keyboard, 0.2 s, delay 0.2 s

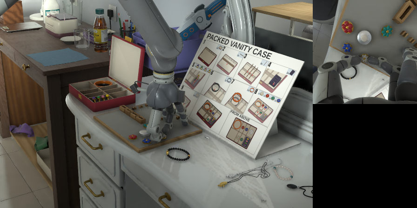R 27 591 1166, 0 100 1, 42 -1 91, 17, tips 0 -22 158, 30 110 168, 0 18 160, -30 109 169. Camera 613, 1 39 92, 100 -2 0

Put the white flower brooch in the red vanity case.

> r9 x15 index 0 2 -2 ring 0 -1 0
